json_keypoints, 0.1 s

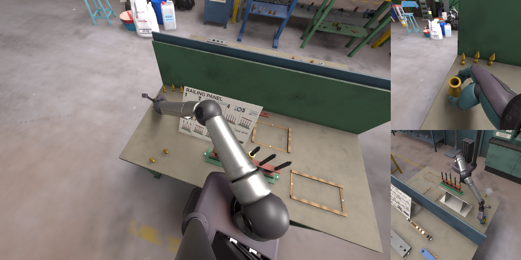R 452 693 47, -6 57 -82, 99 11 0, 29, tips 15 23 124, 24 67 125, 6 68 125, -9 40 59, -21 39 54. Base. Head 25 62. Camera 1 184 834, 43 19 -88, 42 -91 0
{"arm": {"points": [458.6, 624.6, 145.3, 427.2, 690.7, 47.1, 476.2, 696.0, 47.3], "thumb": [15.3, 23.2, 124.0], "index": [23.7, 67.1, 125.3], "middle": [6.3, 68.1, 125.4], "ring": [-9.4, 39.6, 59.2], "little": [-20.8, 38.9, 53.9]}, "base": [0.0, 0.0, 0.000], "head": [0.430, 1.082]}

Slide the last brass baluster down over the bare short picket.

{"arm": {"points": [459.2, 624.5, 149.0, 435.1, 691.4, 50.8, 469.4, 695.1, 51.0], "thumb": [16.3, 38.2, 121.0], "index": [22.6, 58.8, 123.3], "middle": [6.2, 60.7, 123.3], "ring": [-10.4, 40.5, 56.9], "little": [-20.9, 39.9, 51.5]}, "base": [0.1, -0.2, 0.000]}
